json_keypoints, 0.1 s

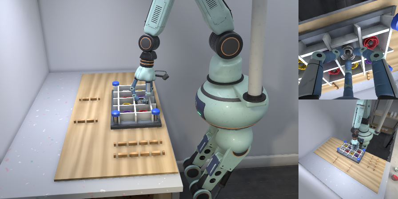R 352 41 75, 13 13 -98, 70 69 19, 28, tips 0 -20 146, 19 11 146, -20 12 146. Base. Camera 453 1255 685, -9 -89 -45, -99 11 0
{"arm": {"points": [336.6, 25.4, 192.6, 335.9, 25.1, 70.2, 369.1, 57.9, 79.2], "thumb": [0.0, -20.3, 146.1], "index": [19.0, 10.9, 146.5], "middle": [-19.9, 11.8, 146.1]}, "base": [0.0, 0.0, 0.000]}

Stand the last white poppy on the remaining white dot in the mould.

{"arm": {"points": [335.7, 25.4, 185.5, 340.4, 30.2, 64.6, 363.1, 52.7, 70.8], "thumb": [0.0, -16.9, 144.6], "index": [14.9, 8.2, 144.8], "middle": [-15.7, 9.4, 144.5]}, "base": [-0.1, 0.2, 0.000]}
